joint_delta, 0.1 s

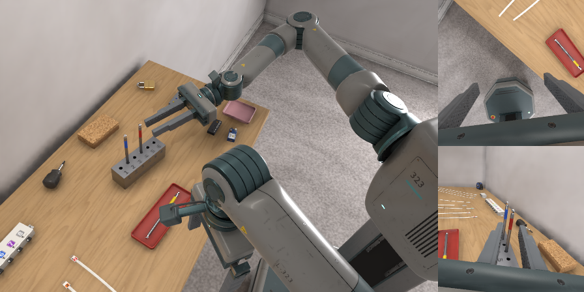R joints 103 104 -118 127 -9 -15 91, 565 -504 990, 97 18 -18, 18 -98 -1, 30. L joints 108 1 -86 74 106 -98 75, 596 -102 1067, 0 0 -100, 0 -100 0, 128. Torso joints 620. Camera 780 91 1689, -39 -52 -76, -89 43 16

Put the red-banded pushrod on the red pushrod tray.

R511481489490496492511490 L500500500499500500500500
